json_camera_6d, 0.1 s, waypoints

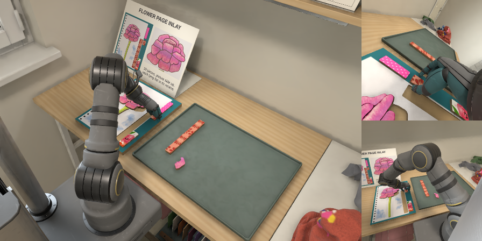R -101 -21 1167, 17 56 81, 78 43 -46, 16, tips 12 19 104, 13 60 105, 5 36 61. Base. Camera 845, 1 -71 -71
{"arm": {"position": [-0.101, -0.021, 1.167], "rotation": [0.605, -0.707, 0.367, 0.778, 0.426, -0.462], "gripper": 0.016, "thumb": [0.012, 0.019, 0.104], "index": [0.013, 0.060, 0.105], "middle": [0.005, 0.036, 0.061]}, "base": [0.000, 0.000, 0.000]}

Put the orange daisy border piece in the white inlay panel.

{"arm": {"position": [-0.099, -0.028, 1.159], "rotation": [0.608, -0.706, 0.364, 0.778, 0.436, -0.453], "gripper": 0.016, "thumb": [0.012, 0.019, 0.104], "index": [0.013, 0.060, 0.105], "middle": [0.005, 0.036, 0.062]}, "base": [0.001, 0.000, 0.000]}
